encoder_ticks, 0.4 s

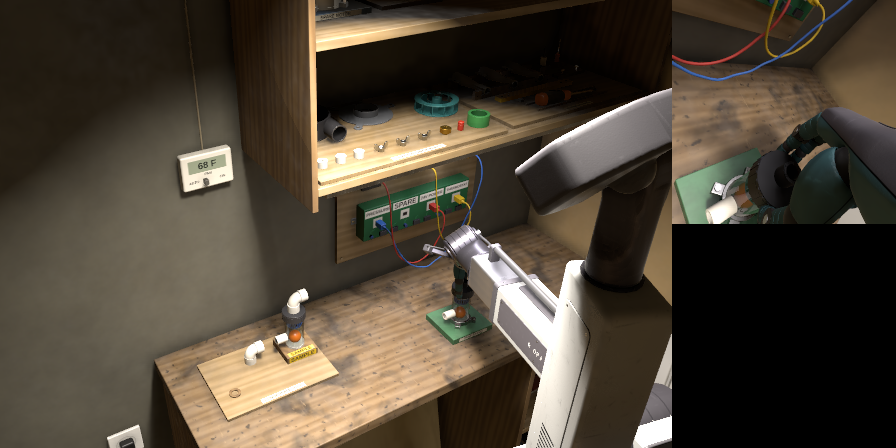R joints -12 89 89 -29 -66 54, 703 68 127, 0 1 -100, 81 -58 -1, 50, tips 13 13 122, 23 79 123, 5 78 123, -8 29 65, -17 31 57. Torso joints 695. Base. Camera -612 549 1160, 84 -10 -53, -11 -99 0
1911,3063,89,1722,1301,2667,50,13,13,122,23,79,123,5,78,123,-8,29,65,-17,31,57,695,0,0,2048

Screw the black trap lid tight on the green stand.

1868,3064,180,1633,943,3196,36,16,18,121,23,75,123,5,75,122,-9,29,63,-16,31,57,696,0,0,2048
